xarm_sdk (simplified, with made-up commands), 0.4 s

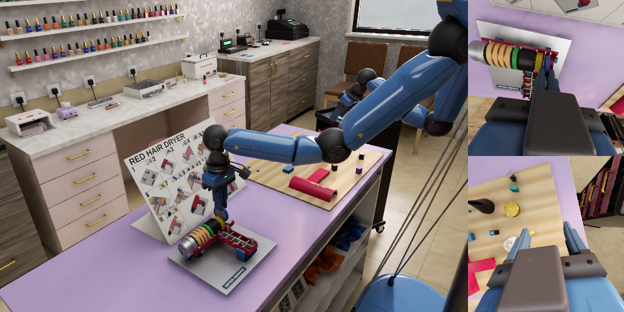R 533 -256 159, 50 -5 -87, -9 -100 0, 68. L 549 536 119, 0 0 -100, 0 -100 0, 7. Base. Camera -43 1165 730, 57 -68 -46, -78 -63 -4
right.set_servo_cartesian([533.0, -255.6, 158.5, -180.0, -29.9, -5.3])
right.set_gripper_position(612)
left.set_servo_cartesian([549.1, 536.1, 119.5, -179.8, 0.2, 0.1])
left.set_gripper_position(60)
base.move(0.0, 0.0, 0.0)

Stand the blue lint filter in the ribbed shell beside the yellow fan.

right.set_servo_cartesian([532.8, -255.4, 158.5, -179.8, -29.8, -5.4])
left.set_servo_cartesian([548.9, 535.9, 97.4, -179.7, 0.0, 0.1])
left.set_gripper_position(3)
